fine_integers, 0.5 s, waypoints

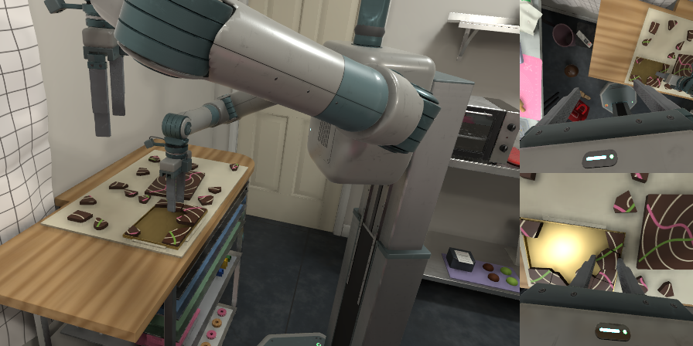R 483 -248 36, 0 0 -100, -38 -93 0, 51. L 586 105 413, 0 0 -100, 0 -100 0, 128. Base. Camera 421 842 634, -17 -90 -40, -99 14 10
48286,-24849,3579,-30823,6029,8,5098,58567,10454,41257,-31404,-20,33,12800,0,0,0

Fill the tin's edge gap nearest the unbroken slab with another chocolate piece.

48145,-25311,3188,-30819,6035,6,4622,58551,10459,41265,-31410,-19,33,12800,0,-3,-3
